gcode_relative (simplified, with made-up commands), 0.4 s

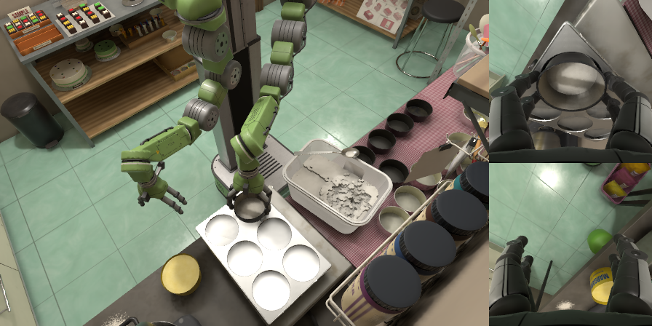R 217 -577 97, 0 0 -100, 81 59 0, 126, tips 18 -74 147, 18 74 147, -18 74 147, -18 -74 147. L 444 -364 137, 12 -16 -98, 78 63 0, 95, tips 20 58 147, 18 -54 147, -18 -56 147, -18 60 147. Base. Camera 836 -611 1032, -49 31 -82, 63 77 -8

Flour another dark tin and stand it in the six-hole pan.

T2 G91 G1 X-0.6 Y0.4 Z17.4 A0.0 B0.0 C0.0 S109.7
T2 M100 (thumb) -1.0 1.8 0.1
T2 M100 (index) 0.0 -3.7 0.2
T2 M100 (middle) 0.0 -3.1 0.0
T2 M100 (ring) 0.0 0.4 0.2
